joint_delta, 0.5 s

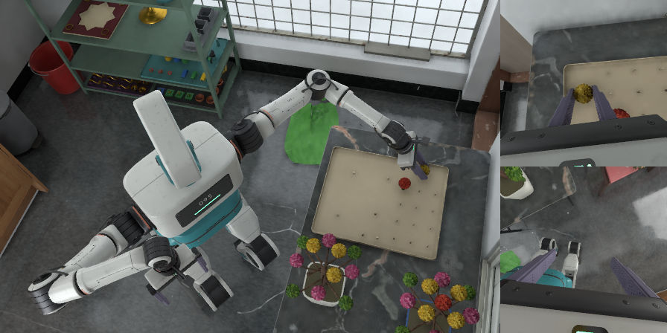R joints 147 50 -106 118 -45 98 -113, 300 -199 329, 0 0 -100, 0 -100 0, 128. L joints 115 93 -129 82 -106 50 -147, 440 704 45, 40 30 -86, 59 -80 0, 40. Torso joints 247. Base. Camera 865 -186 1671, -47 23 -85, 63 76 -14

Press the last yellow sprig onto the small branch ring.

L519517555528485573491490 B500500500
